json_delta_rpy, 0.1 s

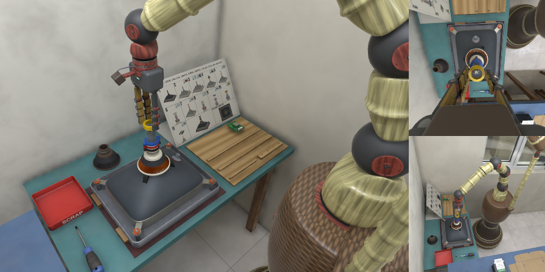R 613 152 325, 0 0 -100, -99 17 0, 42. Base. Camera 81 609 834, 45 -63 -63, -79 -61 5

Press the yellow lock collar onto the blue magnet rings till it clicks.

{"arm": {"position": {"x": 0.4, "y": -0.2, "z": -7.9}, "grip": 0.24}}
